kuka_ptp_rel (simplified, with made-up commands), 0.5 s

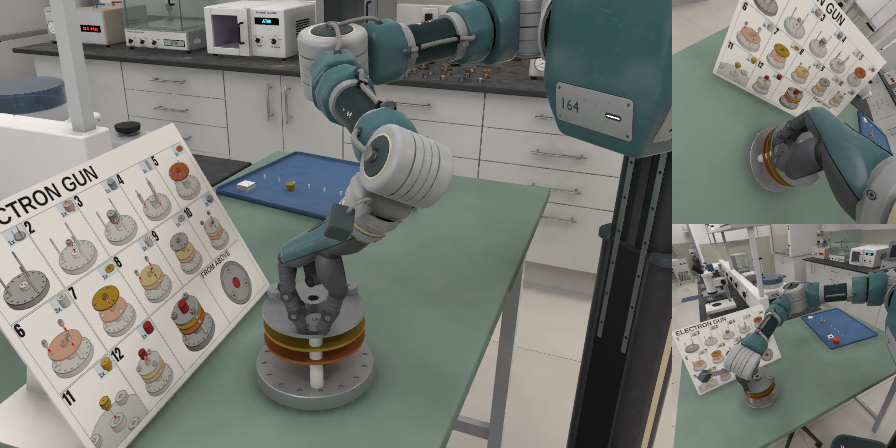R joints 84 6 -97 85 59 -107 135, 550 55 119, 1 3 -100, 55 -83 -2, 12, tips 19 32 124, 25 57 126, 6 62 126, -10 42 56, -22 41 51. Torso joints 761. Base. Camera 804 635 523, -40 -82 -41, -90 44 -1

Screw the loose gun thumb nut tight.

PTP_REL {A1 1.93, A2 -1.94, A3 -2.24, A4 -3.51, A5 5.87, A6 -0.16, A7 6.43}
GRIP(0.4)
SET_thumb({thumb_x -1.5, thumb_y -0.6, thumb_z 0.2})
SET_index({index_x 0.7, index_y 1.2, index_z 0.5})
SET_torso({t1 0.8})
SET_base({forward 0.0, left -0.2, turn_left -0.05})
